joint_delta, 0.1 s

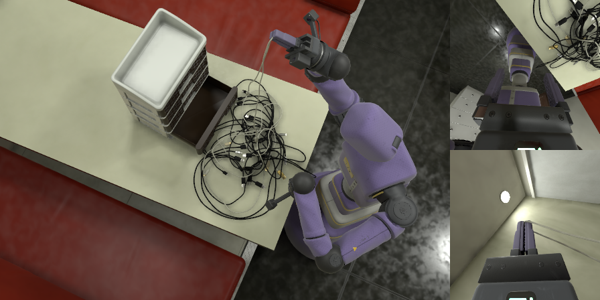R joints 157 30 -68 63 23 -69 -60, 288 -248 833, 71 -40 58, 50 -28 -82, 1. L joints 96 18 -72 113 99 -107 97, 277 -1 233, 0 0 -100, 0 -100 0, 68. Torso joints 388. Camera 562 243 1883, -8 -27 -96, -94 35 -2

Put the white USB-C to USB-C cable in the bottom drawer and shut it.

R500501500503500498501499
